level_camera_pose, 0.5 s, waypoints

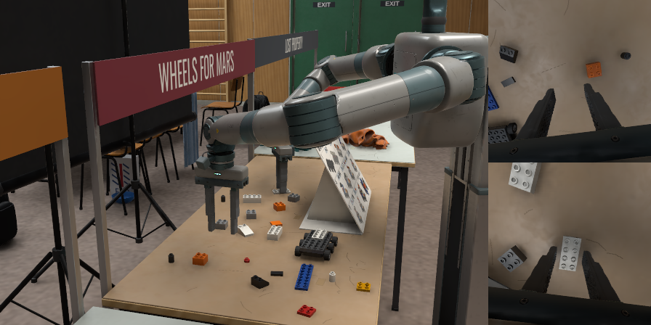R 133 603 1902, 0 100 0, -17 0 99, 46. L -60 521 1305, 0 100 0, -94 0 35, 52. Base. Camera 623, 0 26 97, 100 1 0
R533651726500600500483500599046 L485630576500600500406500535052 B500500500

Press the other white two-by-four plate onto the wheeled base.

R533651726500600500483500599029
